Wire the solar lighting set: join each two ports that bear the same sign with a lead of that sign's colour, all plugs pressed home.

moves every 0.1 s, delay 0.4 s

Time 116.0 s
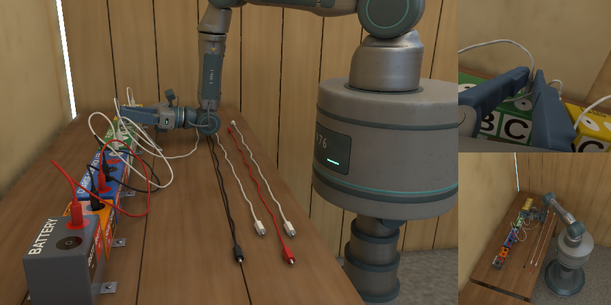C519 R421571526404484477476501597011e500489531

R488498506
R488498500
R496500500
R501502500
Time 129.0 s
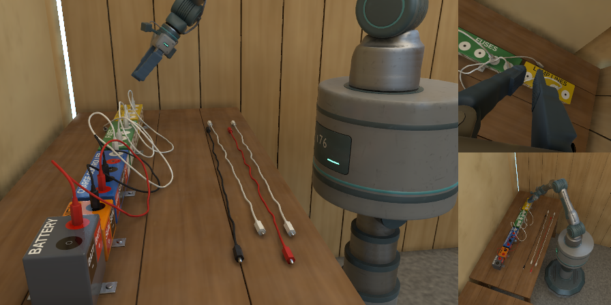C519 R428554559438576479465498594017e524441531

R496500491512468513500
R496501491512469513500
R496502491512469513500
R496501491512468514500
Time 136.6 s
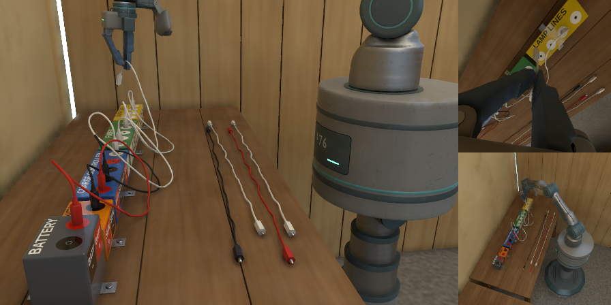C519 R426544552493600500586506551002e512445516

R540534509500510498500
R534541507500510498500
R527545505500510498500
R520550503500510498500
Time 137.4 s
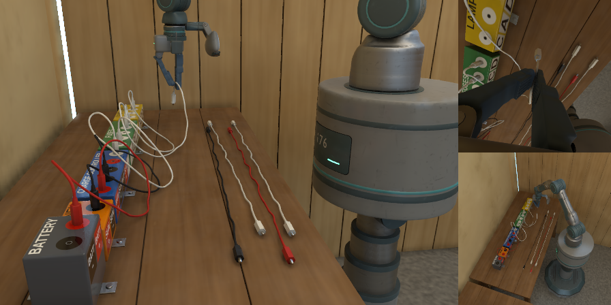C519 R460564559498600500597502525002e522437522

R500529510500501500500
R499530513
R499529512
R500518507
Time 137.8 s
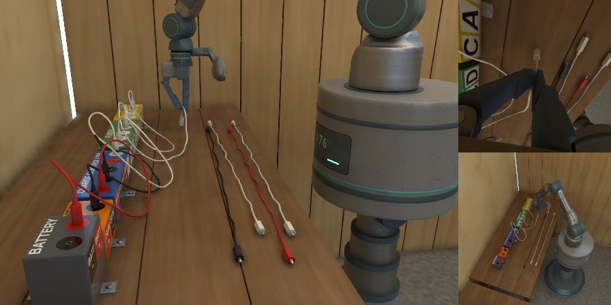C519 R464582560500600500599500515002e517446527

R501507502
hold
hold
hold
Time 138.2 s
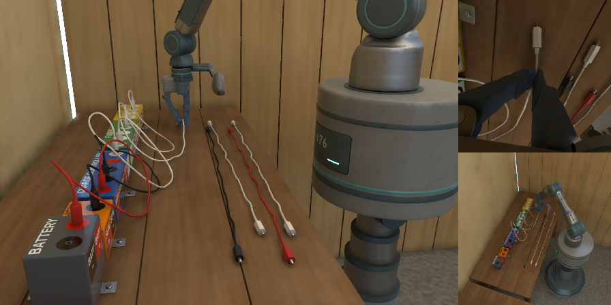C519 R463594565501600500599499514002e513456532

hold
hold
R500500499
hold
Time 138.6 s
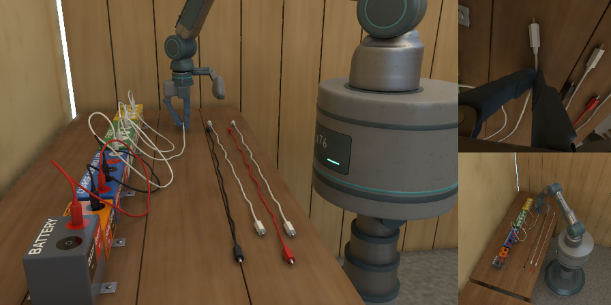C519 R463595566500600500599500514002e513457533

hold
R501500500
hold
R501500500500500500515
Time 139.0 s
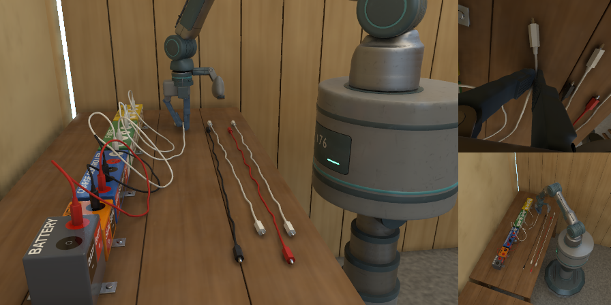C519 R463595566500600500599500514002e512457533

hold
hold
hold
hold
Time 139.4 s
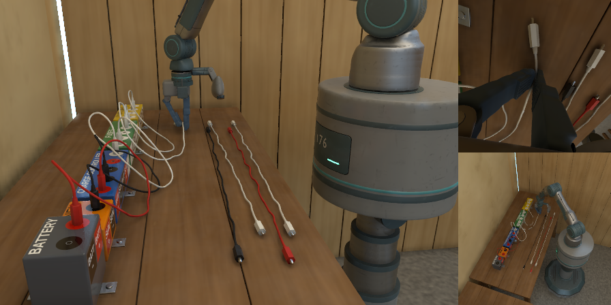C519 R463595566500600500599500514002e512457533

R501498499
R501495499
R501485499
R502471500
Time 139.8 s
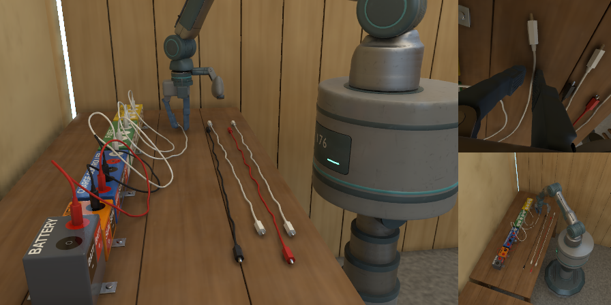C519 R463595566501600500599499514017e512457533

R502468500499506500500
R502476500498516499500
R501486500496525498500
R500488502496530497500
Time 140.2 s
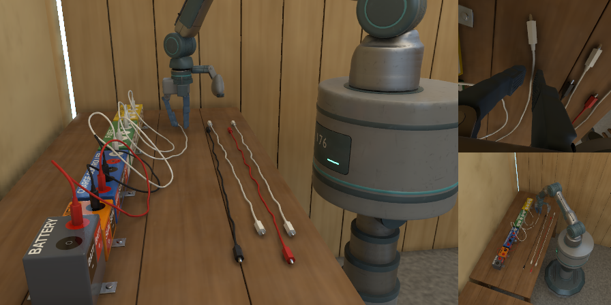C519 R463593566501600500599499514017e513455532

R500487504496533497500
R499487506496534497500
R499488507495533497500
R499490508495533497500
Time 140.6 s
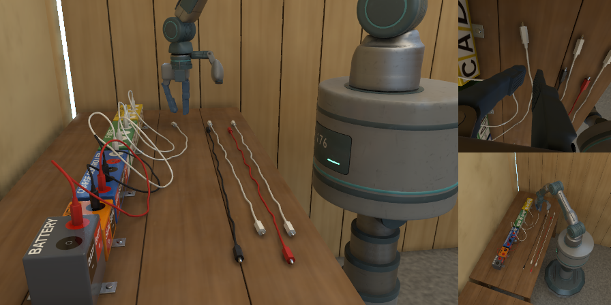C519 R463582566501600498600498494017e516450531

R499492509496533496500
R498494511496533496500
R497496511495533497500
R497497512495533497500
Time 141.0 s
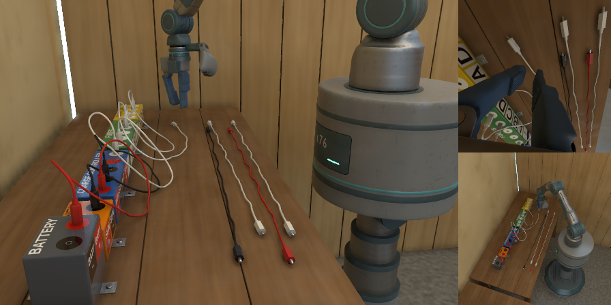C519 R462577568503599491586492449017e518450533

R498498512496533497500
R497499512496533496500
R497501512496533496500
R497503513495533496500
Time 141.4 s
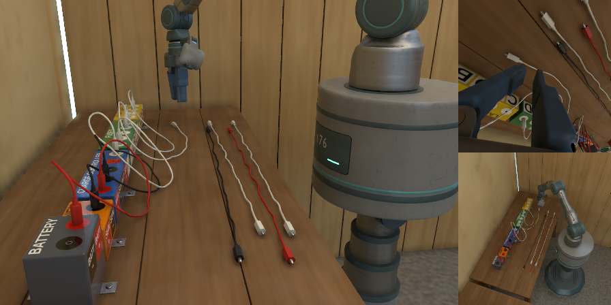C519 R461574573503599483553484417017e518453537

R497504512495533497500
R497505512496533497500
R498507511496533496500
R497509510495533496500
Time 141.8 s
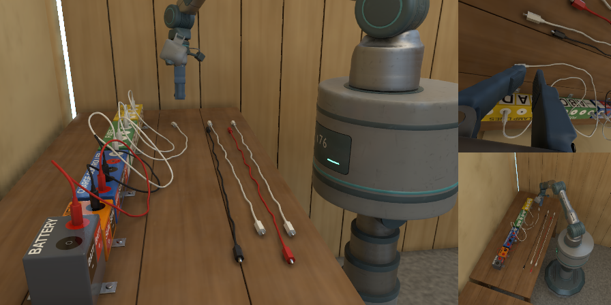C519 R459574578499597477508477403017e519457542

R498511509495533496500
R498512508495533496500
R499512505496529496500
R500512502497523497500
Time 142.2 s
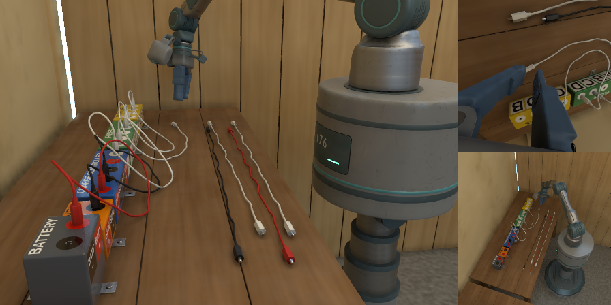C519 R457576583492596473462472412017e520462546

R500507500498515499500
R501503500
R501500500500501500500
hold
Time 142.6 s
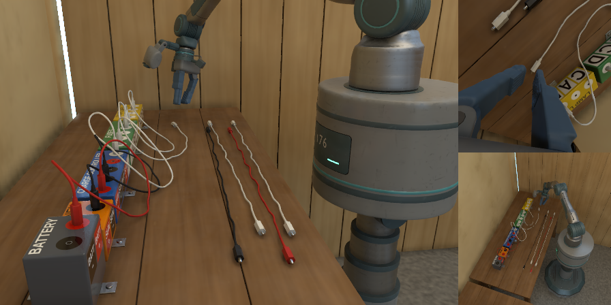C519 R456581586486595471425470441017e521466550

R501500499500500500500
R499507490500504500500
R494517476500511500500
R492525469500512500500
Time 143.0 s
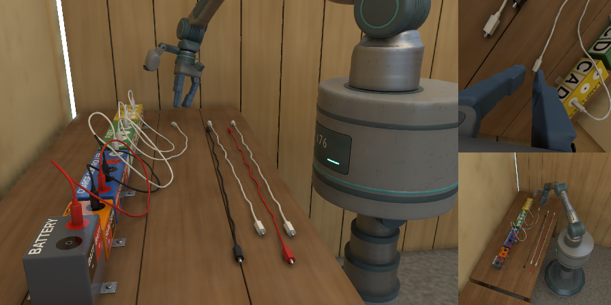C519 R456582587483594471417471452017e521467550

R494526475501508500500
R498523486
R501517494500501501500
R502513499
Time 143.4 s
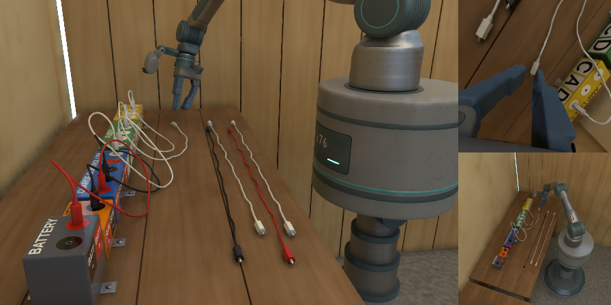C519 R455586583482594472414471457017e520466549

R503512501500500500483
R503509500500500500500
R502506500
R502506500
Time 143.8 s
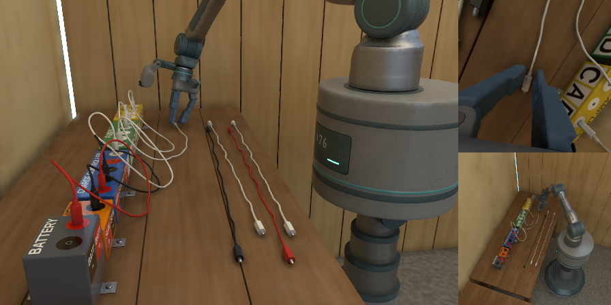C519 R453595576480594474411471464017e517468546

hold
hold
hold
hold
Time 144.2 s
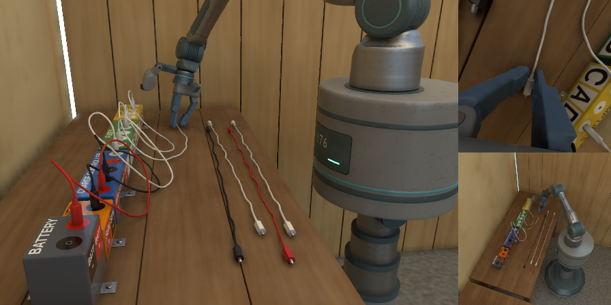C519 R453597576479594474412470464011e517470547

R502498499
R501488499499501500500
R499473498493505502500
R498460496486511505500
R497452493479516508500
R494448491475518510500
R491447490473519510500
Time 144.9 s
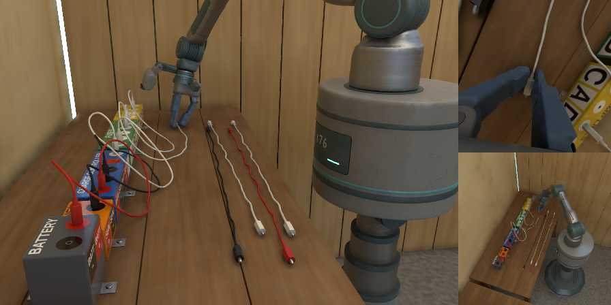C519 R453596576479594473411470464011e517469547

R488448488472519510500
R485449486472519511500
R482450485472518511500
R478453483472518511500
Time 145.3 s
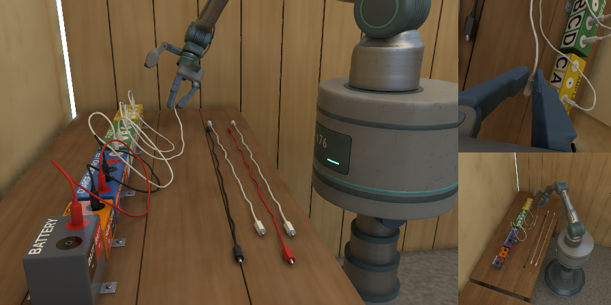C519 R452577574464583457410457492011e524462550

R473457481472518511500
R466469479472519511500
R462483478472519510500
R462505481471518510500
